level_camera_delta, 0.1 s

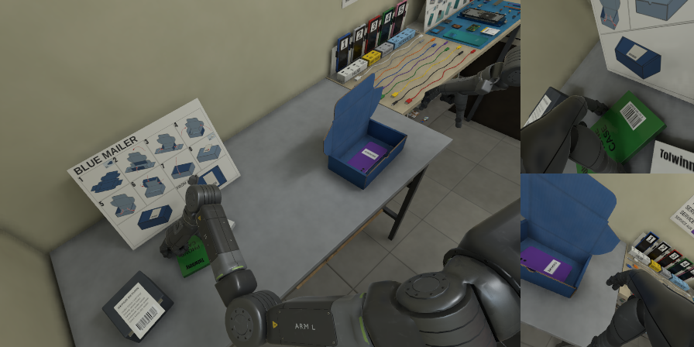R 462 623 687, -9 100 -2, -57 -3 82, 96, tips 15 -11 124, 24 104 125, 6 104 125, -10 40 66, -21 39 59. L -329 762 380, 1 100 -6, 95 1 32, 96, tips 15 12 123, 24 -105 124, 7 -107 126, -10 -40 66, -22 -39 59. Base. Camera 1575, -11 76 64, 99 14 0

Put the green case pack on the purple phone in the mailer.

R500500500500500500500t500500500r500500500l500500501 L500501500500500500500t500497501i500502501m500504500r500500500l501500499 B500500500
